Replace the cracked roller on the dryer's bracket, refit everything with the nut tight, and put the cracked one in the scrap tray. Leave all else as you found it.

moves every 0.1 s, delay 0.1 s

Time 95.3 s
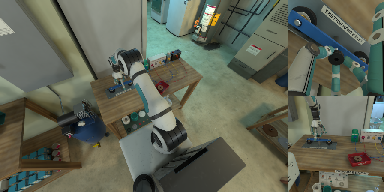C557 R438698422500600500403500476025t500480646i600468640m512518647r488516646l411471645e483580349

hold
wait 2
R501503499
R501507499
R501508499
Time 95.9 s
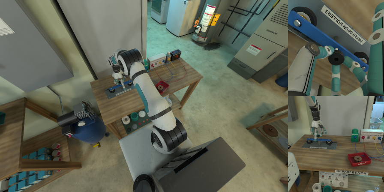C557 R438699422500600500403500477025t500480646i600468640m512518647r488516646l411471645e483580349

R501507500
R502507499
R502506499
hold
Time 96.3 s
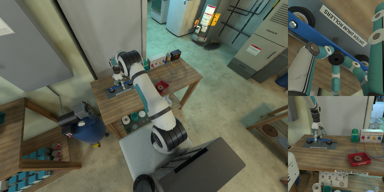C557 R438703422500600500403500477025t500480646i600468640m512518647r488516646l411471645e482583350

Rm492484491r510489493
hold
hold
R501500499500515500500
R501500499500532500500
